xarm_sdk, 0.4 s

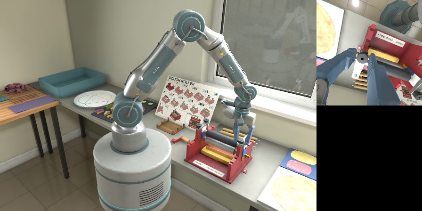R -190 -455 190, 0 0 -100, 93 37 0, 34. Base. Camera -828 380 838, 77 -48 -43, -53 -85 0
arm.set_servo_cartesian([-189.7, -454.7, 189.7, -179.8, 0.2, 111.4])
arm.set_gripper_position(319)
base.move(0.0, 0.0, 0.0)

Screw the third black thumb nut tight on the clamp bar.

arm.set_servo_cartesian([-200.6, -444.2, 190.0, -180.0, -0.2, 166.5])
